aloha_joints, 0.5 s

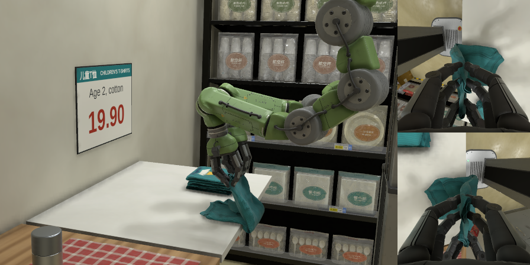R joints -18 -19 59 63 128 153 -42, 384 -51 130, -26 12 -96, -97 -1 26, 0, tips 18 -8 148, 18 8 148, -18 9 148, -18 -8 147. L joints -16 -21 61 62 128 153 -43, 383 59 130, -26 -12 -96, 96 0 -26, 0, tips 19 7 148, 18 -9 148, -18 -8 149, -18 9 148. Torso joints 838. Base. Camera 55 1399 544, 30 -93 -19, -95 -32 3
[-0.287, -0.362, 1.061, 1.089, 2.232, 2.665, -0.749, 0.00, 0.019, 0.007, 0.148, 0.018, -0.009, 0.148, -0.018, -0.008, 0.149, -0.018, 0.009, 0.148, -0.309, -0.339, 1.032, 1.103, 2.233, 2.664, -0.733, 0.00, 0.018, -0.008, 0.148, 0.018, 0.008, 0.148, -0.018, 0.009, 0.148, -0.018, -0.008, 0.147, 0.838, 0.000, 0.000, 0.000]

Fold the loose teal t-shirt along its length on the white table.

[-0.280, -0.325, 1.036, 1.058, 2.240, 2.658, -0.750, 0.00, 0.019, -0.011, 0.139, 0.018, 0.017, 0.135, -0.018, 0.020, 0.135, -0.018, -0.016, 0.135, -0.302, -0.302, 1.006, 1.073, 2.244, 2.656, -0.733, 0.00, 0.019, 0.010, 0.139, 0.018, -0.017, 0.135, -0.018, -0.016, 0.135, -0.018, 0.015, 0.135, 0.838, 0.000, 0.000, 0.000]
